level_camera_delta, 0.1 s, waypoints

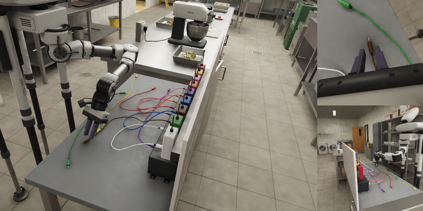R -246 682 777, -28 87 -41, -82 1 57, 23. Base. Camera 717, 5 55 84, 100 -9 0

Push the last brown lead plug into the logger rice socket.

R494518492500498500500 B500500500
